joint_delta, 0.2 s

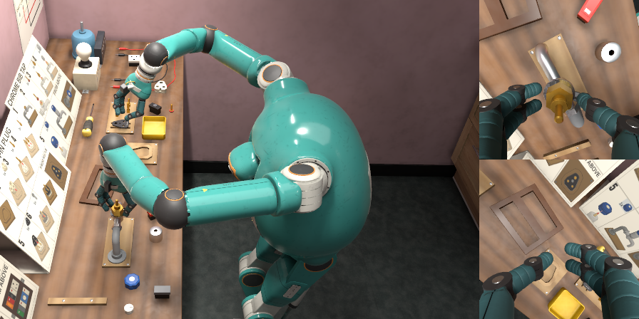R joints 75 72 -42 116 -105 89 -82, 514 -242 238, 42 5 -90, 70 -65 30, 14, tips 0 -16 145, 12 15 147, -12 15 147. L joints 98 41 -78 84 -87 84 -147, 519 67 130, 1 0 -100, -87 50 -1, 42, tips 0 30 146, 12 -29 146, -12 -29 147. Torso joints 467. Base. Camera 362 1263 1381, -11 -74 -66, -99 8 8

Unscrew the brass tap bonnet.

R500500500500500500500501t500500500i500501500m500501500 L500501500501500500501495t500495500i500504500m500504500 B500500500
